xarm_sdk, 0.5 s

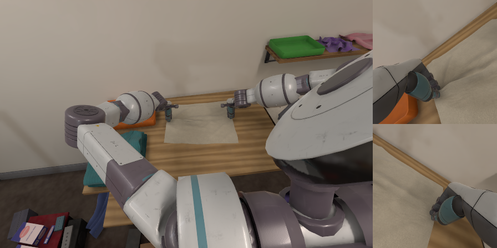R 849 -88 817, 0 -1 -100, 100 -8 0, 0, tips 19 53 153, 30 62 155, 4 59 153. L 885 306 818, -2 0 -100, -99 10 2, 0, tips 22 -48 155, 31 -65 156, 7 -59 153. Base. Camera -30 212 1660, 71 -1 -71, -8 -99 -6
right.set_servo_cartesian([848.6, -87.7, 816.8, 179.9, 0.4, 85.3])
right.set_gripper_position(0)
right.move_thumb(19.4, 52.6, 153.0)
right.move_index(30.2, 62.5, 154.9)
right.move_middle(4.4, 58.8, 152.8)
left.set_servo_cartesian([885.2, 305.6, 817.9, 178.9, -0.3, -95.6])
left.set_gripper_position(0)
left.move_thumb(22.1, -47.7, 154.6)
left.move_index(30.7, -64.9, 155.6)
left.move_middle(6.5, -58.6, 153.1)
base.move(0.0, 0.0, 0.0)

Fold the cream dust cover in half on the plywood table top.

right.set_servo_cartesian([848.5, -87.2, 822.2, 179.9, 0.4, 85.3])
right.move_thumb(23.1, 64.9, 147.9)
right.move_index(29.2, 55.9, 150.8)
right.move_middle(6.2, 59.7, 152.1)
left.set_servo_cartesian([885.3, 305.7, 822.7, 179.0, -0.1, -95.3])
left.move_thumb(26.5, -90.0, 134.3)
left.move_index(27.8, -35.3, 141.7)
left.move_middle(6.7, -50.5, 148.4)
base.move(0.0, -0.1, 0.0)
